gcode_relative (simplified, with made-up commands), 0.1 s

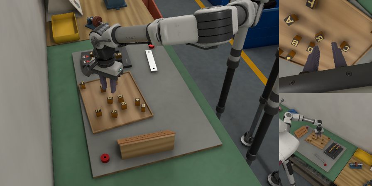R 748 -1 75, 1 -1 -100, 74 -68 1, 28. Base. Camera 822 780 772, -17 -71 -68, -96 26 -3

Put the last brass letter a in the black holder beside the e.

G91 G1 X0.3 Y24.0 Z-1.8 A-0.1 B-0.2 C4.5 S28.2
